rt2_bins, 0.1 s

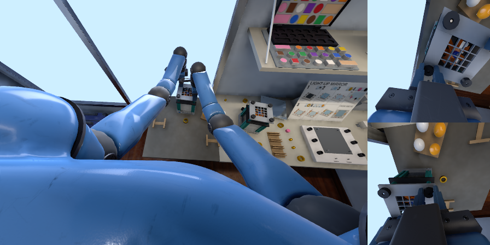R 613 92 208, 0 0 -100, -95 -30 0, 24. L 708 214 207, 0 0 -100, -95 -30 0, 24. Base. Camera 90 17 871, 43 12 -89, 28 -96 0

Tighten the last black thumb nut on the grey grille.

0 128 128 128 128 128 88 205 128 128 128 128 128 87 205 128 128 128
